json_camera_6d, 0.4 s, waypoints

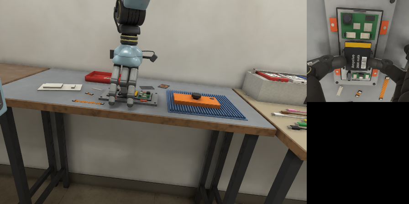R -100 -38 692, -9 92 37, -6 37 -93, 43, tips 0 -36 159, 30 105 171, 0 31 160, -30 105 171. Camera 254, 10 -92 -37
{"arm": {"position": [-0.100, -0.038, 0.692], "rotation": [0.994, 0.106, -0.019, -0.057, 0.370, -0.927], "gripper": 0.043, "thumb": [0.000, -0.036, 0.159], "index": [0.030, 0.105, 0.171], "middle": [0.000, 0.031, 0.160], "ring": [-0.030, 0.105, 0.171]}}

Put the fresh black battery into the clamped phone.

{"arm": {"position": [-0.100, -0.039, 0.691], "rotation": [0.994, 0.106, -0.019, -0.057, 0.370, -0.927], "gripper": 0.045, "thumb": [0.000, -0.037, 0.159], "index": [0.030, 0.105, 0.171], "middle": [0.000, 0.032, 0.160], "ring": [-0.030, 0.105, 0.171]}}
